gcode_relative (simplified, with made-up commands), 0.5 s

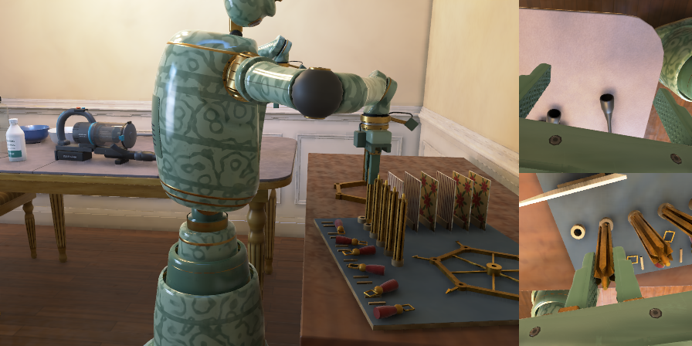R 352 -362 142, 0 0 -100, -16 -99 0, 17. L 341 392 241, 1 0 -100, -50 -87 0, 110. Base. Camera -174 -1359 435, 23 94 -25, 97 -24 1

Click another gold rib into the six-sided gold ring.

T1 G91 G1 X58.8 Y95.7 Z15.8 A-0.1 B0.1 C-2.8 S0.4
